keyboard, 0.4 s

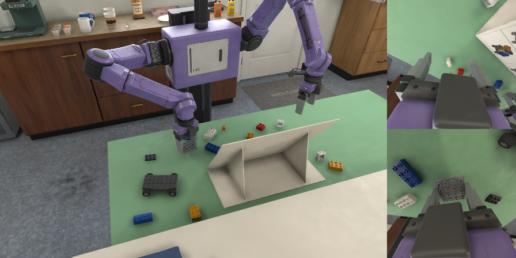R -51 733 823, 0 100 -1, -78 -1 -63, 63. L 463 626 942, 0 100 0, -73 0 -69, 94. Base. Camera 787, -2 62 79, 100 3 0

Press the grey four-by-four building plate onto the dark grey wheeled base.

R> a34 r20 s87 q25 x12
